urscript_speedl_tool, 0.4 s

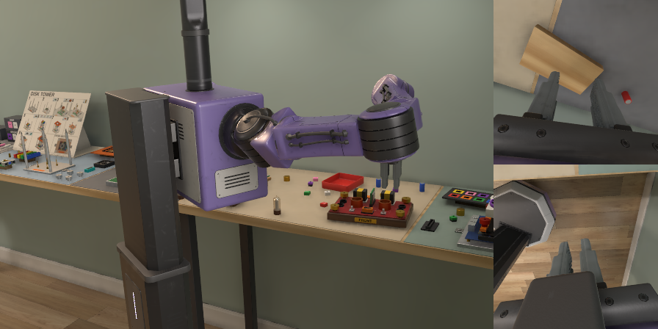R 319 416 1228, 0 100 0, 92 0 -39, 16. L -143 497 1995, 5 99 16, -95 0 30, 43. Base. Camera 600, -1 28 96, 100 5 0

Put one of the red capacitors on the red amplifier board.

speedl(in_tool([0.000, 0.000, 0.000, 0.00, 0.00, 0.00]), a=5) # right
rq_move(212) # right
speedl(in_tool([-0.102, 0.196, 0.047, 0.01, 0.03, -0.03]), a=5) # left
rq_move(138) # left
set_base([0.000, 0.000, 0.000])
